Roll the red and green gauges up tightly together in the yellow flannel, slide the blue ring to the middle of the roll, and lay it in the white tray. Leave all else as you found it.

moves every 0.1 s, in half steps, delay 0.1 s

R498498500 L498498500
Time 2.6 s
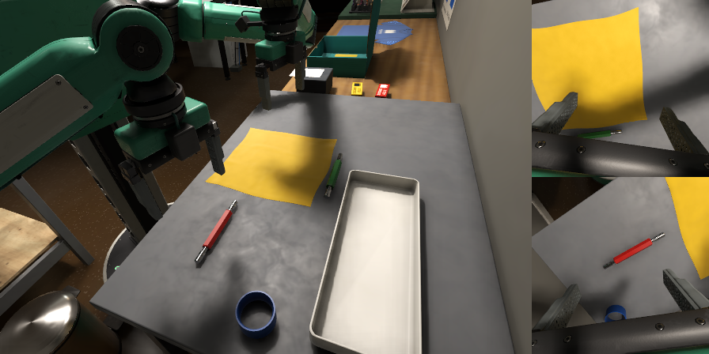C540 R464572327499600500567500574110e384547289 L503573402501600499567500574110e519556485

B500500505
B501502518
B502503535
B503504549
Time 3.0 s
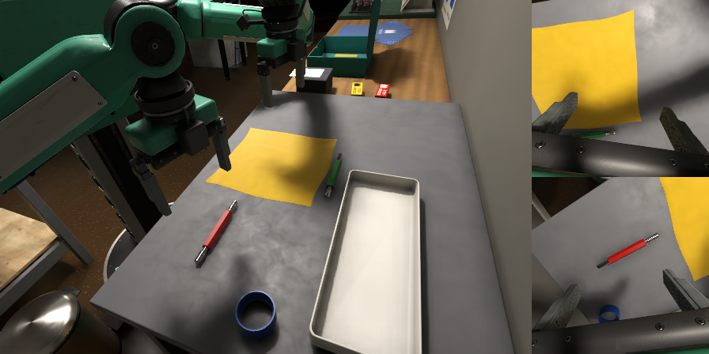C540 R468572331499600500564500577110e387547290 L505573407501600500564500576110e518556489

B503505559
B503506563
B503506562
B502505554
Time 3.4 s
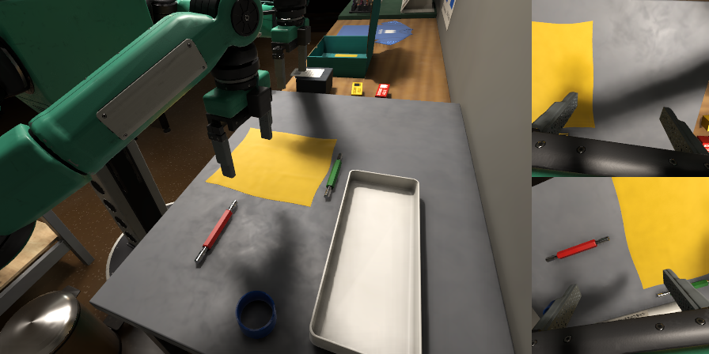C540 R491572355499600500547501588110e422547299 L511573437501600500548500588110e506556522

B502504543
R494498497 B501502527
hold
hold
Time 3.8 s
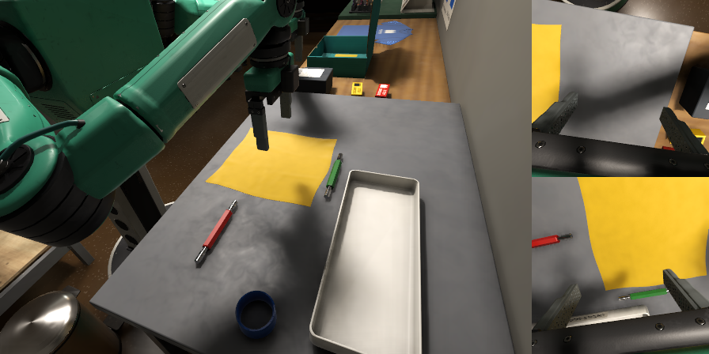C540 R498572367499600499539501592110e434547305 L511574450501600499540500592110e499556534

hold
hold
hold
hold
